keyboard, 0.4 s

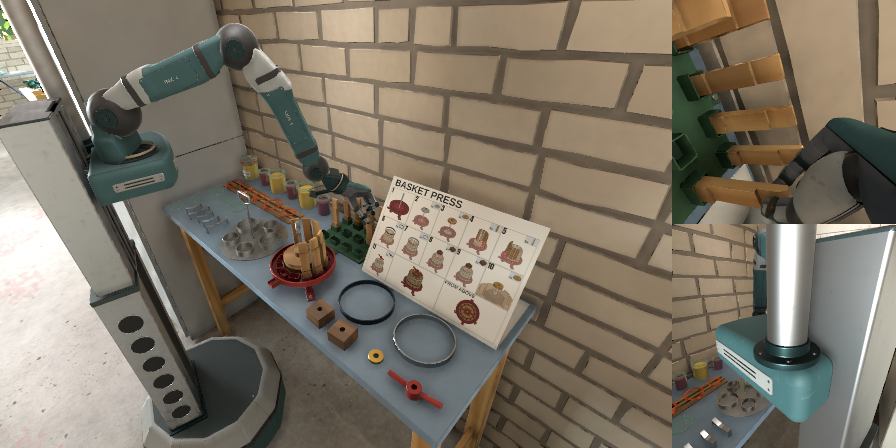R 67 591 924, 39 83 -41, 72 0 69, 0, tips 15 35 124, 16 57 126, 6 44 74. Base. Camera 1535, -4 55 84, 100 7 0

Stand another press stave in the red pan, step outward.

> r8 x1 index 1 -2 0 middle 0 0 -2
